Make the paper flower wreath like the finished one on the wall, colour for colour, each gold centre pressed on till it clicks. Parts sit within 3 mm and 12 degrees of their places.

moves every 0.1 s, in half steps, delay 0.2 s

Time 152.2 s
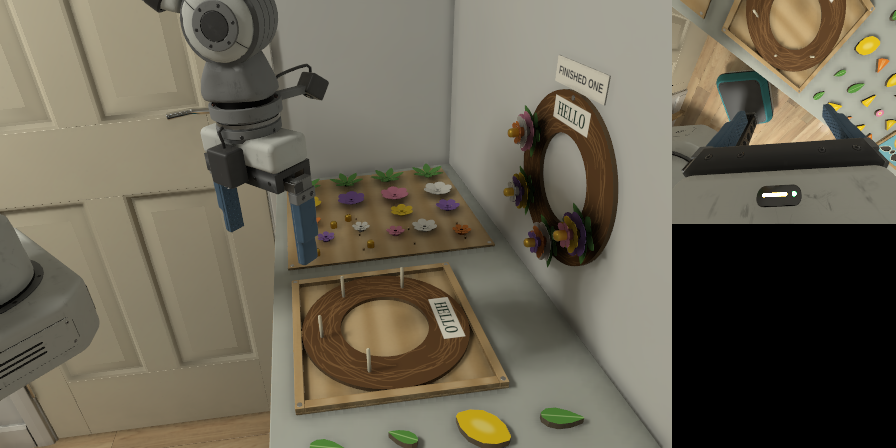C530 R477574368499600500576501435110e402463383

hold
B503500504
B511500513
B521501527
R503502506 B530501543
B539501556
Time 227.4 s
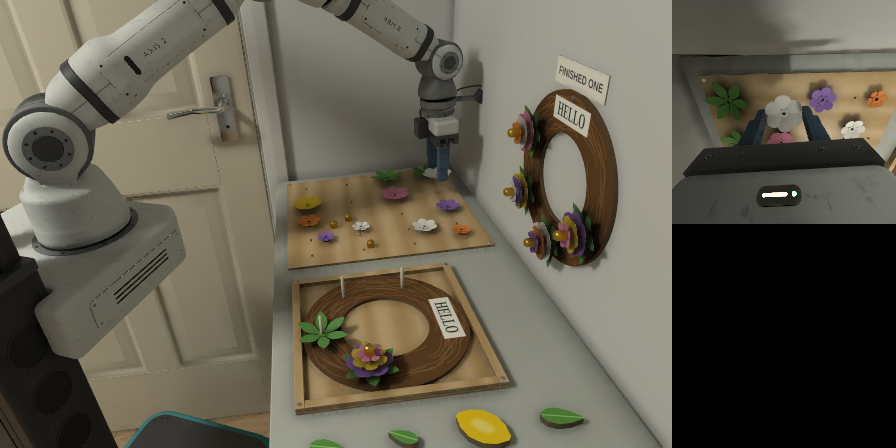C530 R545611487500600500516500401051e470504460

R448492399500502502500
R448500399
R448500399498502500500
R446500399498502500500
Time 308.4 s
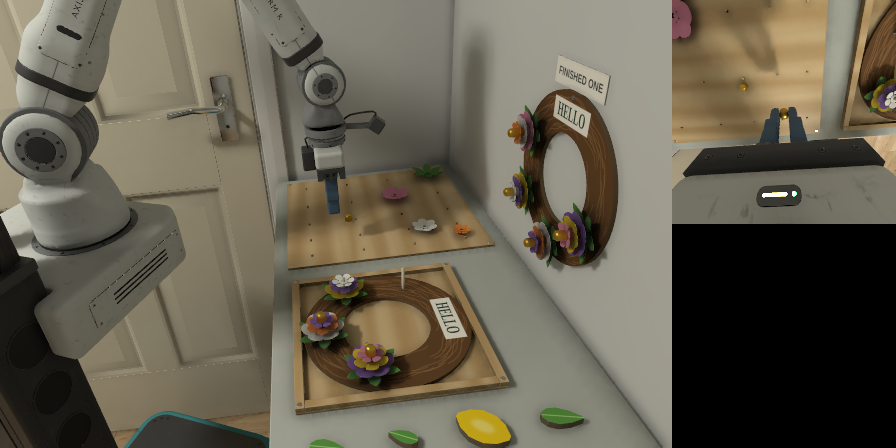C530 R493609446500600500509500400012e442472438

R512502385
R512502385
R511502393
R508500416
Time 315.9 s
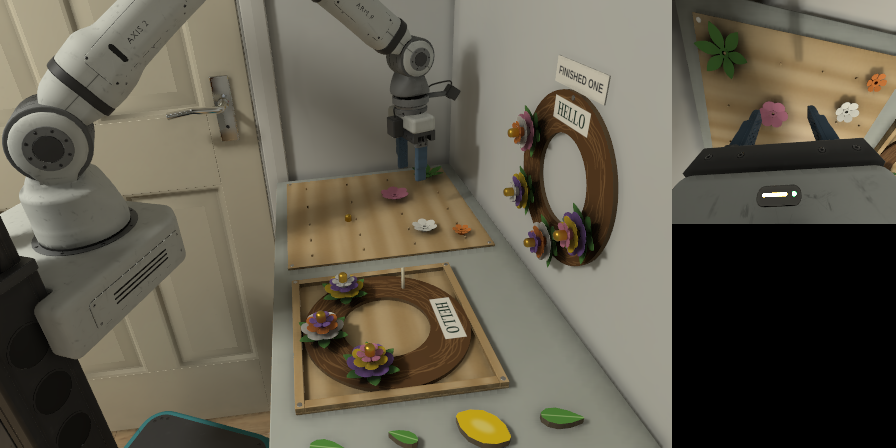C530 R535611492499600500537500407066e465501464

R540528586502492500500
R528532562500494500500
R516530536500496498500
R508522515502496498500
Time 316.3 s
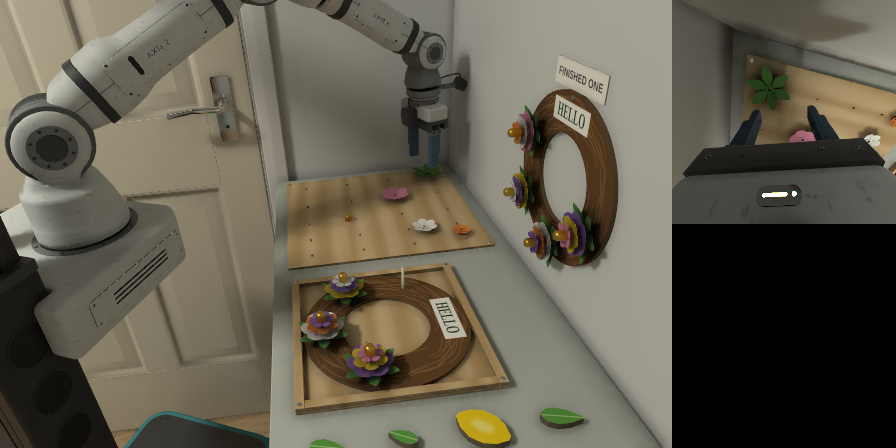C530 R544615511499600500543500410066e471516474

R505516507
hold
hold
hold
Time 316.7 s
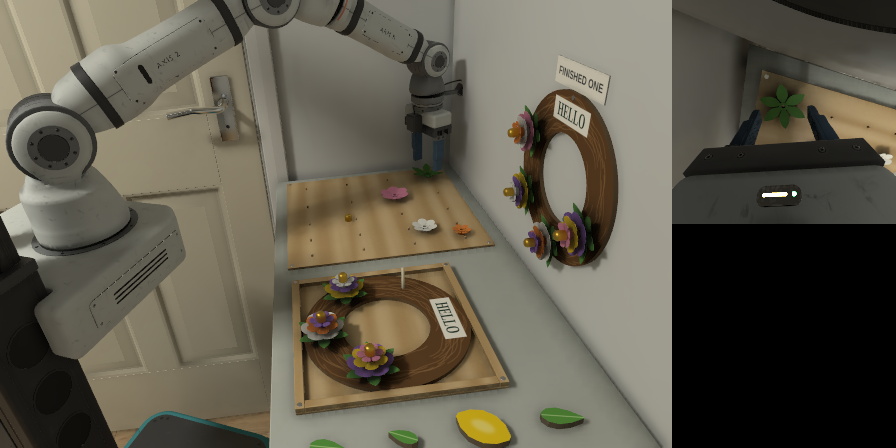C530 R546620515500600500545500411066e472520475

R500500500
hold
hold
hold
R500512500
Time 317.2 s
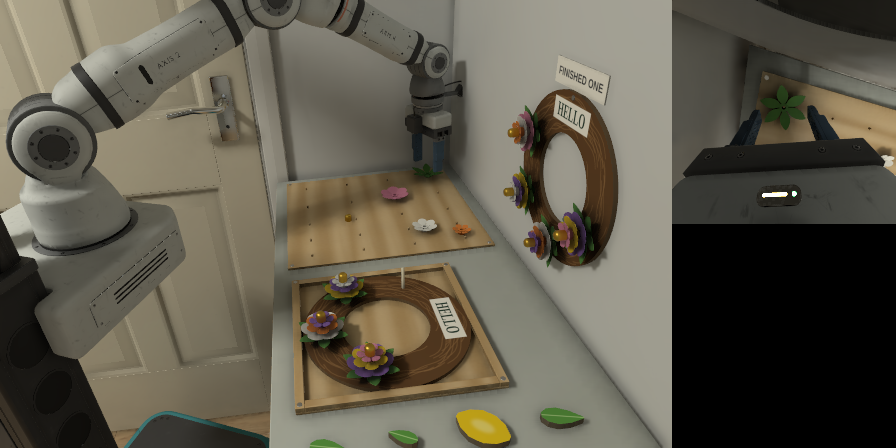C530 R546620515500600500545500410066e472520475

R500522500
R500522500
R500514500500500500497
R500510500500500500496
R500508500
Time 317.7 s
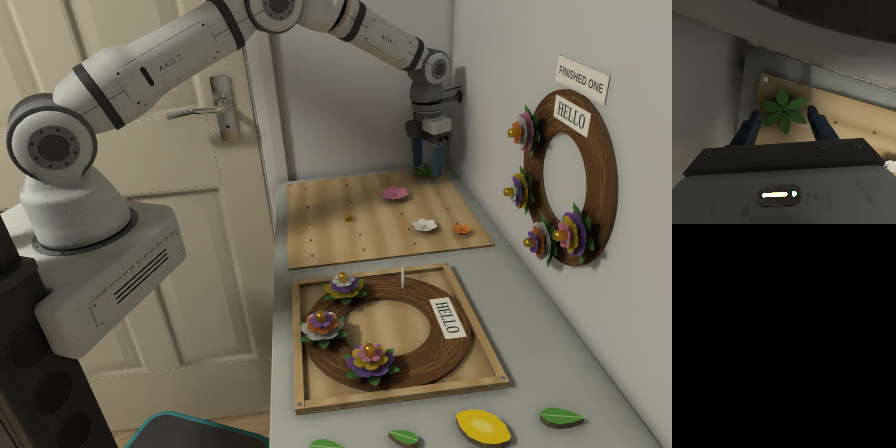C530 R546623515500600500545500410066e473522476

hold
R500500500500500500497
R500500500
R500500500500500500497
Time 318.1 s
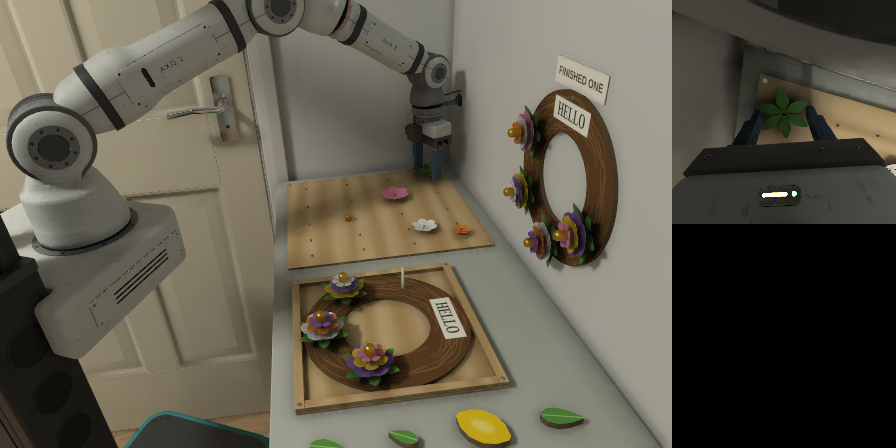C530 R546625515500600500545500410059e473523476

hold
hold
hold
hold
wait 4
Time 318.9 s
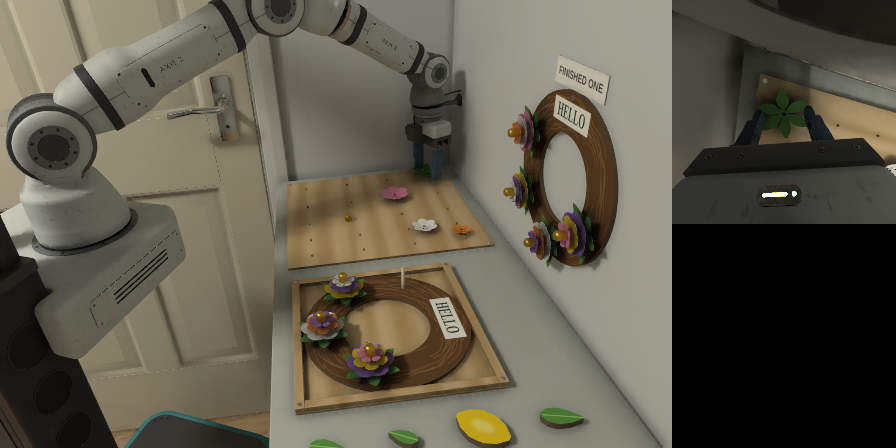C530 R546625515500600500545500410056e473523476

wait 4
R500500500500500500497
R500500500500500500496
R500500500500500500508
hold
hold
R498486500
R498468498
R497444490500498500500
R493430475
R487438444500496500500
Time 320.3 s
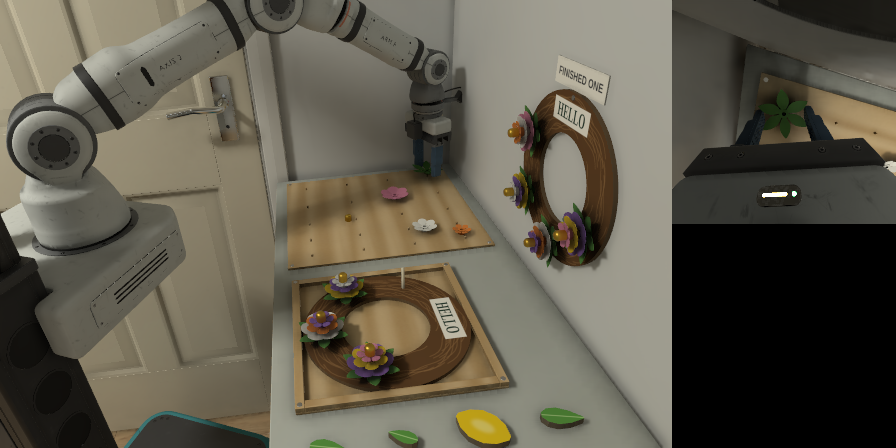C530 R545620515500600500545500411056e471519475

R478458415500496500500
R475480396500496500500
R473492394498496500500
R473500394498494502500
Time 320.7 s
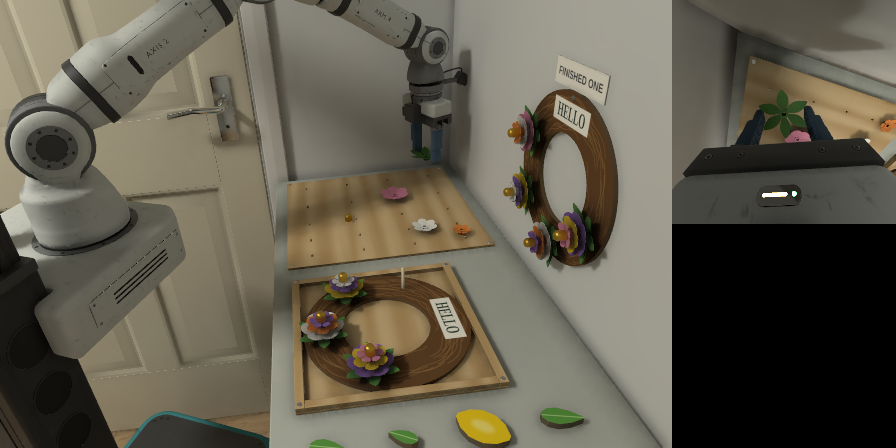C530 R542609501500600501547500412056e467504465

R473500392
R473500392500496500500
R473498392500496500500
R473500394498494500500
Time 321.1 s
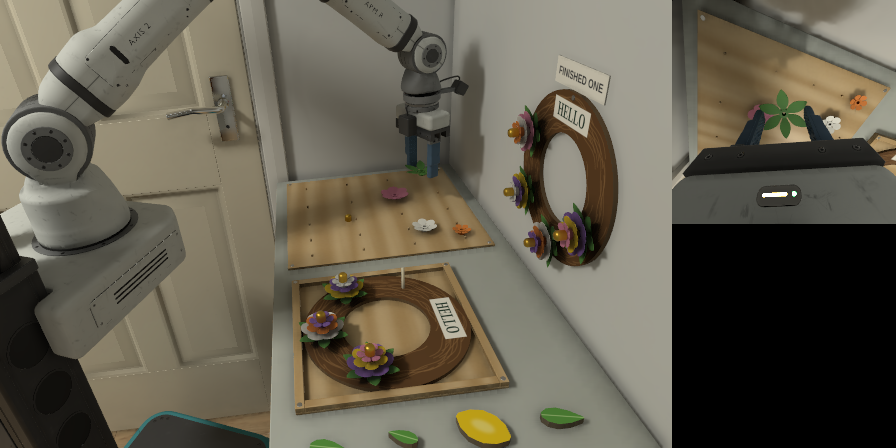C530 R536609478500600500550500413056e464494454

R475500392
R473500392500496502500
R473498392500494502500
R473500394
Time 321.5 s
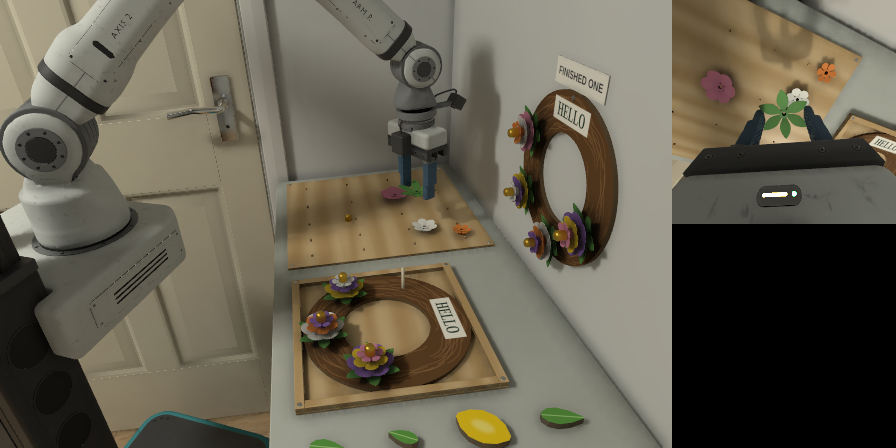C530 R530609456500600500553500415056e461488442

R473500394498496500500
R473500394498496500500
R476498400498496500500
R481500423500496500500
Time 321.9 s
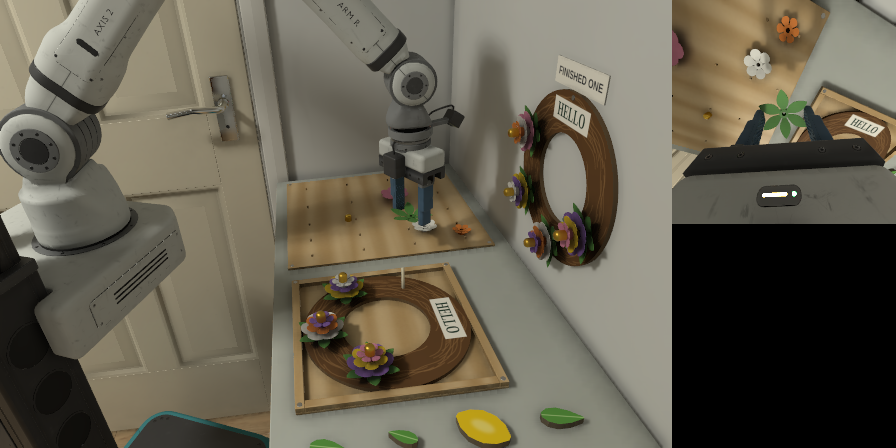C530 R524609433500600500556500417056e458484431

R488500450
R494500471
R494500481
hold
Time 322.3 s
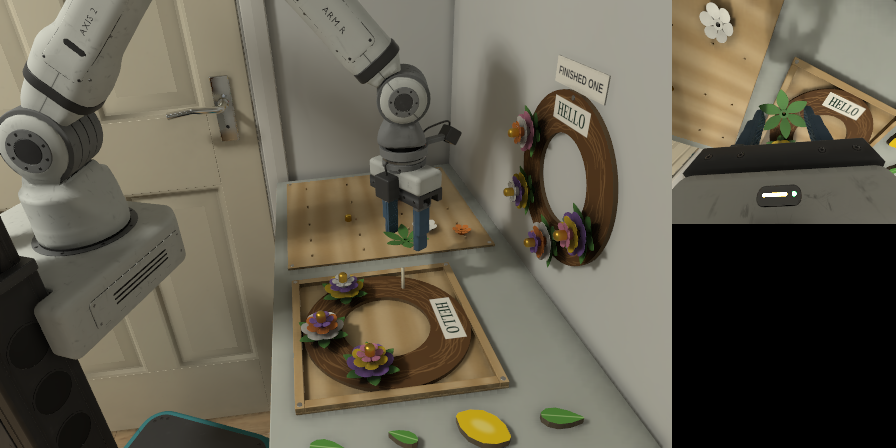C530 R521609418500600500558500418056e457483424

hold
hold
R500498500500500500508
hold
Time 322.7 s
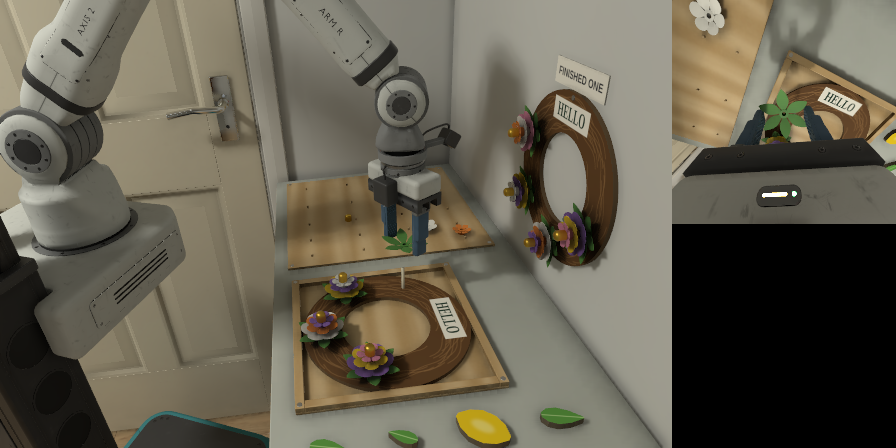C530 R520609417500600500558500418056e456483424

hold
hold
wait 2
R498504488
R495506475
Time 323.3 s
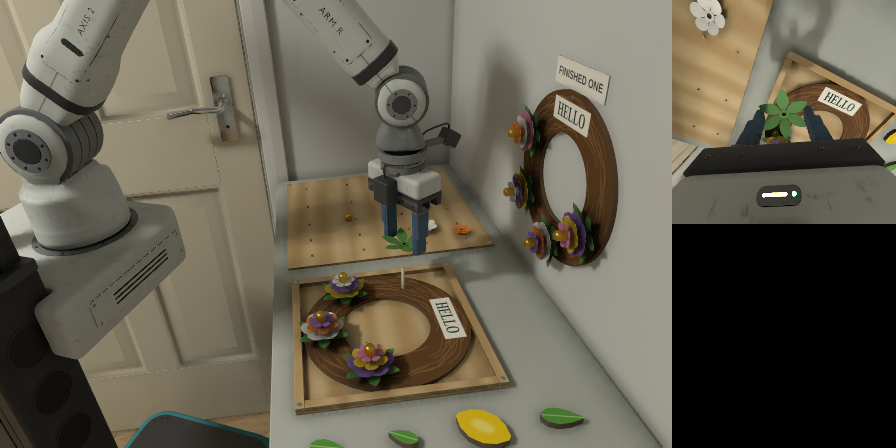C530 R520609417500600500558500418055e456483424

R494508469
R493508473
R496510483
R497512492
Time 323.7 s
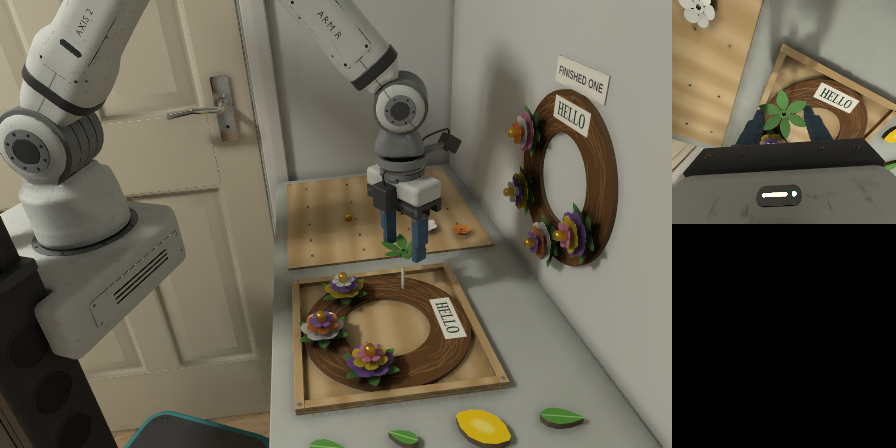C530 R519610412500600500558500418055e457483421

R499514496
R500518498
R500526500
R500534502
